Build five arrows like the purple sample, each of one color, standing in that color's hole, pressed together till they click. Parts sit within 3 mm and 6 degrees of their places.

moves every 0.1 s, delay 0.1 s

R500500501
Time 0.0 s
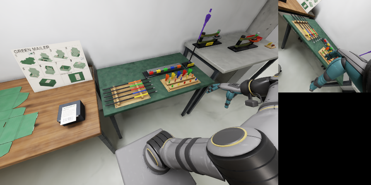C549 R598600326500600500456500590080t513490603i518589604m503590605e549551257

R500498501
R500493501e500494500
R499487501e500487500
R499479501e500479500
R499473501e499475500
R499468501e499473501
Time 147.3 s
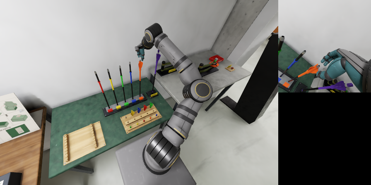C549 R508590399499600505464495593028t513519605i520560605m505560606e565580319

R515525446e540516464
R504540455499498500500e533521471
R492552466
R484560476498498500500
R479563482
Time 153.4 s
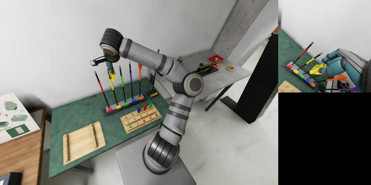C549 R468583358500600500460500592005t513531604i521549606m505548606e550571322

R471492553e453498510
R476502547e462503510
R483505535501501500500e472506508
R491504520e485504504
R497502510
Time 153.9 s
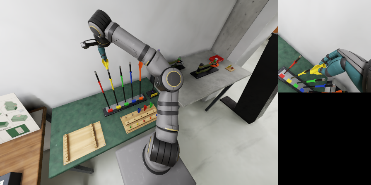C549 R458578376500600499461501592005t513531604i521549606m505548606e532569325

hold
hold
hold
hold
R501502501502496502500
R502505501504493503500t500513495
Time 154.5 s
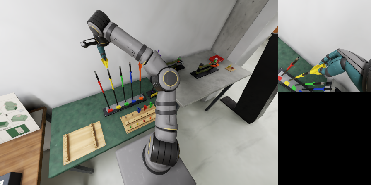C549 R457578378500600500461500592005t513531604i521549606m505548606e530570325

R503507501506490503500
R503507501506489503500
R502509500
R501510501502495502500
R501514501
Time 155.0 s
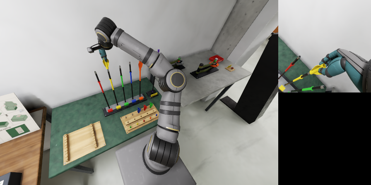C549 R457581379496600506450492587005t512530604i520549606m505548606e537572326

R500518501
R500525501e509511505
R500532501e510513506
R500537501e511515507
R500537501
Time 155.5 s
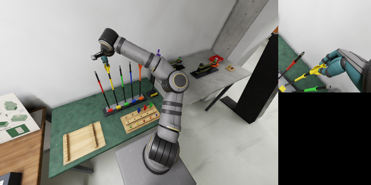C549 R457591379495600507450492586005t512530604i520549606m505548606e541576328

R500531500
R501524500
R500514500t502514495
hold
hold
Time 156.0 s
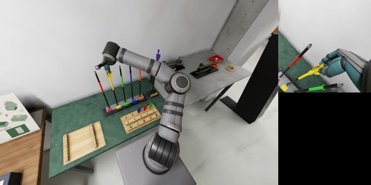C549 R457602379495600507449492586005t512530604i520549606m505548606e545580329

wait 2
Rt501507498i499496499m500497499
Rt499500500i500499500m500499500
Rt500499500i500501500m500501500
Rt500499500i500502500m500502500
Rt500499500i500503500m500502500
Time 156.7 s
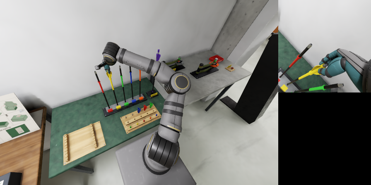C549 R457602379495600507449492586008t512528605i521549606m505549606e545580329

Rt500498500i500503500m500503500
Rt500492499i500508499m500509499
Rt500492499i499508499m500509499
Rt501493500
hold
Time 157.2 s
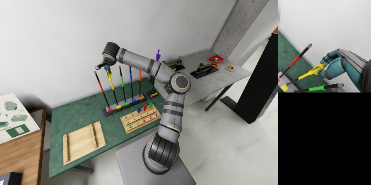C549 R457602379495600507449492586022t512522604i521557605m505557605e545580329

hold
hold
R501497500
R501491500
R502479497
R504464492499501499500e494489495
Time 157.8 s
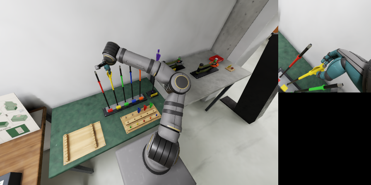C549 R457601379495600507449492586029t513519605i520560605m505560605e545580329

R510461479
R518472463
R527492452499501499500
R533510449e542504483
R535527459e544515486
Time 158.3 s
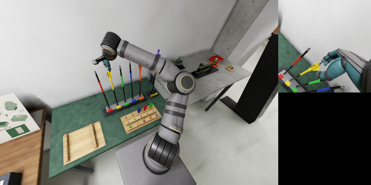C549 R462590369496600506450493586029t513519605i520560605m505560605e549575325

R534543474498501499500e542523489
R532554489e539527490
R530560500498501499500e535529491
R528561506e531530491
R527562508498501499500e528530490
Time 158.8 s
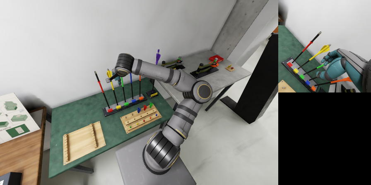C549 R474604359497600505451494587029t513519605i520560605m505560605e566583320

R526562508e526529488
R526562508e523528487
R525562508499501499500e522526486
R525562508e519525486
R524563507499501499500e517524486
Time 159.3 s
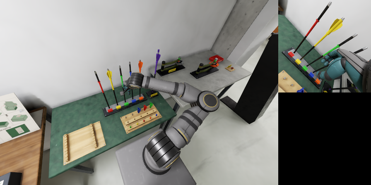C549 R485629362498600503452496588029t513519605i520560605m505560605e576595315

R524563507e515524486
R524563507499501499500e513524487
R524563506e512525487
R523563506499501499500e510526489
R522564506499501500500
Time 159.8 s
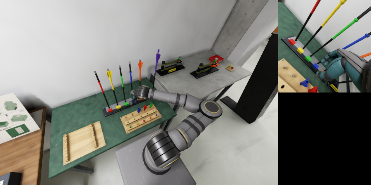C549 R496658365499600502453498588029t513519605i520560605m505560605e582605310

R517565505499501499500
R512566503499501499500
R506558501499501499500e497531501
R503544500
R501526500
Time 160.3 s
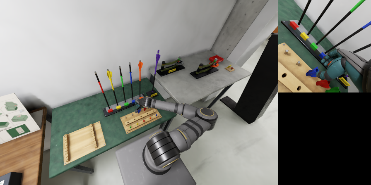C549 R503685367500600500455500589029t513519605i520560605m505560605e583617308

R500512500
R500504501
hold
hold
Rt500504500i500498500m500497500
Rt500506500i500496500m500495500
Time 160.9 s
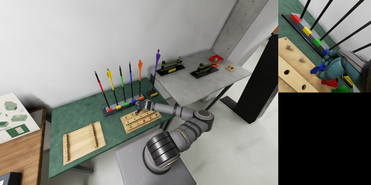C549 R503691367500600500455500589029t513519605i520560605m505560605e583621308

Rt500506500
Rt500505500i500496500m500495500
Rt500504500i500496500m500495500
Rt500504500i500496500m500495500
Rt500505500i500496500m500495500
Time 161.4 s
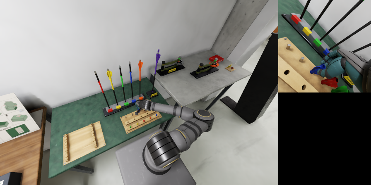C549 R503691367500600500455500589015t513526605i520555605m505553605e583621308

Rt500505500i500496500m500495500
Rt500503500i500496500m500495500
Rt500502499i500499500m500499499
Rt500507497i500499499m500498498
Rt501513495i499497498m500496497
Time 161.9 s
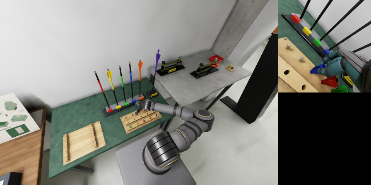C549 R503691367500600500455500589008t513528605i520550605m506549606e583621308

R500499500t501515495i499494498m499493497
R500493500
R500485501t500512496i499493498
R500473501
R500463501
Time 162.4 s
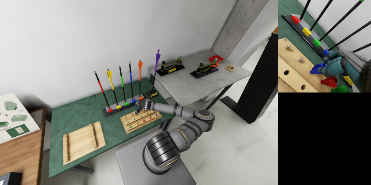C549 R503689367500600500455500589005t514532604i520551605m505548605e583620308

R500450501
R499440501500501500500
R498434502e503469495
R498432504e501472496
R498432505500501500500e499474497
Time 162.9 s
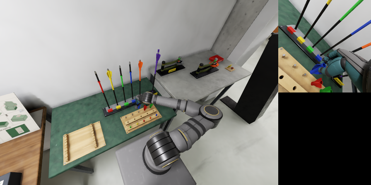C549 R503669367500600500456500590005t513532604i520551605m505548605e584608307

R498431506e497474499
R497432506e495475501
R497431505499501500500e494476502
R498432505e492477503
R498431505500501500500e491477504
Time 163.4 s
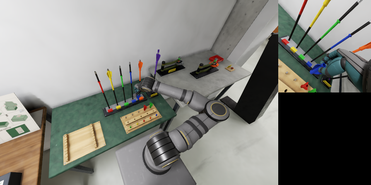C549 R502641369500600500457500590005t513532604i520551605m505548605e583598306

R498431505500501500500e489477505
R498431504e487476506
R499432504500501500500e486476506
R498432503500501500500e484475506
R498432504e482474506
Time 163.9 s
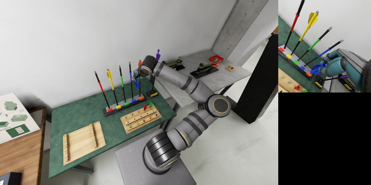C549 R502613371500600500458500591005t513532604i520551605m505548605e579588308

R498432504500501500500e478473507
R496433509500501500500e473471509
R493437516500502500500t500511496i498492497e467471512
R485451531e459474519
R478467544e453481525
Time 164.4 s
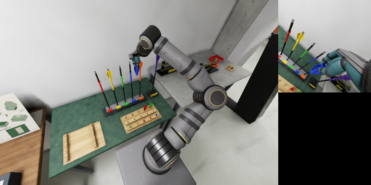C549 R501585374500600500460500591005t513532604i520551605m505548605e569577312

R473485555e449489529
R472498558501501500500e449497529
R477504549
R483506536501502500500
R491504520
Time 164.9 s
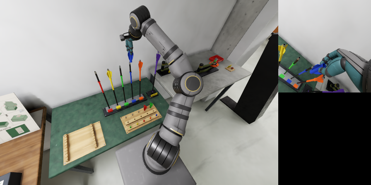C549 R491577393500600499461501592005t513531604i520551605m505548605e549572322

hold
hold
hold
hold
R501502501502494500500
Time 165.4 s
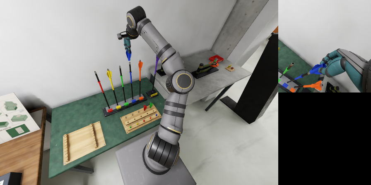C549 R488578398500600500462500592005t513531604i520551605m505548605e544572324

R501505500504488501500
R502507500505483501500
R503508500505482501500
R502509500503487501500
R501511500
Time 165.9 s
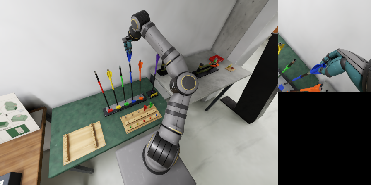C549 R489580398499600505446495584005t513531604i520551605m505548605e549575325

R500514500e508510503
R500518500
R501525500
R500532500
R501537500
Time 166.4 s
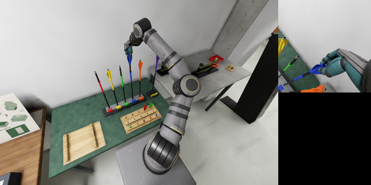C549 R489588398498600506443494582005t513531604i520551605m505548605e553579325

R500538500
R501532500e512514501
R500524500e509512501
R500514500t499511496m501495498
hold
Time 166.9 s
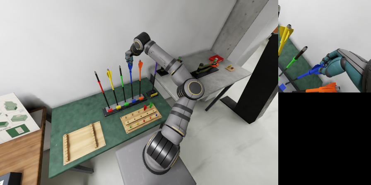C549 R489601398498600506443494582005t513531604i520551605m505548605e559585325

hold
hold
hold
Rt500506498i499496499m500498499
Rt500501500i499500500m499500500
Rt500499500i500501500m500501500
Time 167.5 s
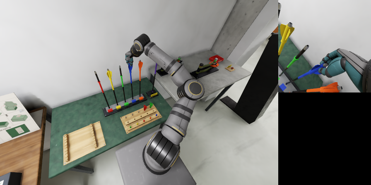C549 R489602398498600506443494582007t512530604i520551605m506549605e560585325

Rt500499500i500502500m500501500
Rt500498500i500502500m501502500
Rt500498500i500503500m500503500
Rt500491500i500509500m500511500
Rm500509500
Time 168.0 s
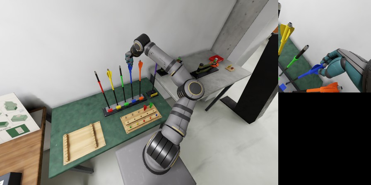C549 R489602398498600506443494582013t512527604i520554605m506552605e560585325

Rm500506500
Ri500501500
Ri500498500
hold
R500497500
R500491500
